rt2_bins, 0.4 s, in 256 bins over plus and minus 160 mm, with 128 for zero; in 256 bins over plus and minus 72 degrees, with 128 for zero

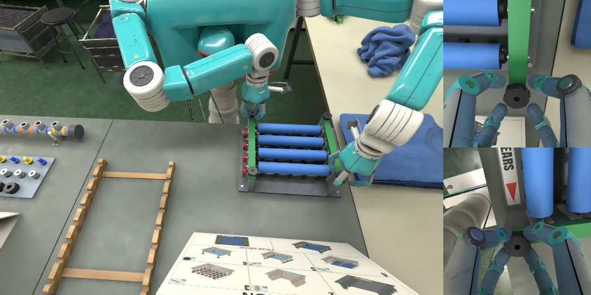R 286 88 876, 1 0 -100, 50 -86 1, 21, tips 0 -17 123, 19 0 123, 0 18 123, -19 0 123. L 530 299 876, 1 -1 -100, -64 77 -1, 37, tips 0 25 123, 26 0 123, 0 -25 123, -26 0 123. Base. Camera 787 -21 1417, -56 0 -83, 5 100 -3

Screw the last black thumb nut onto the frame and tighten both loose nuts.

0 128 128 128 128 128 133 239 128 120 132 140 128 134 128 140 134 116 128 133 128 128 128 128 128 123 197 128 124 128 125 128 128 128 131 128 131 128 128 128 128 128
